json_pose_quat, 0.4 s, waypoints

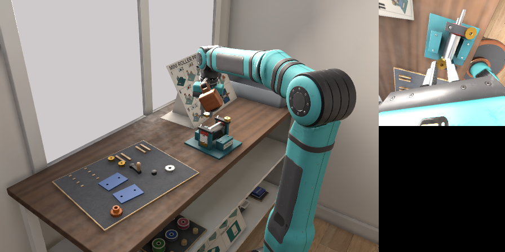R 437 -349 145, 1 1 -100, -99 -17 -1, 22. Camera 32 795 740, 34 -81 -47, -92 -39 2
{"arm": {"position": [0.437, -0.349, 0.145], "rotation": [0.008, -0.765, 0.644, 0.001], "gripper": 0.022}}

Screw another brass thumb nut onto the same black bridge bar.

{"arm": {"position": [0.414, -0.422, 0.135], "rotation": [0.001, -0.852, 0.523, 0.003], "gripper": 0.000}}
